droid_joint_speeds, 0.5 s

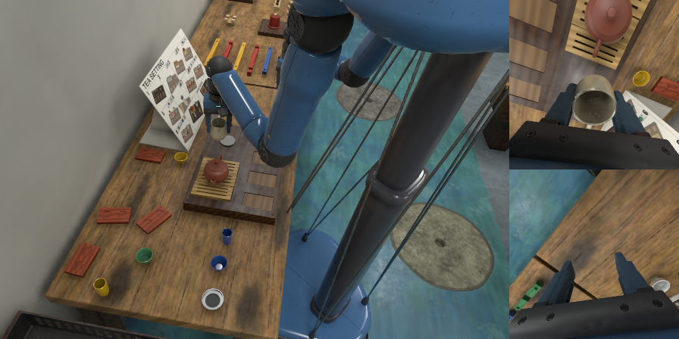R joints 11 13 81 0 -94 -12, 508 -301 117, 0 0 -100, 0 100 0, 64. L joints -13 3 104 0 -107 -30, 437 132 170, 0 1 -100, 69 72 0, 55. Torso joints 817. Base. Camera -265 762 985, 44 -52 -73, -71 -70 8

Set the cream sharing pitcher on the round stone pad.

[0.00, 0.00, 0.01, 0.00, 0.00, 0.00, 0.32, -0.26, 0.23, -0.69, 0.01, 0.47, -0.06, 0.49, 0.000, 0.000, 0.000, 0.000]
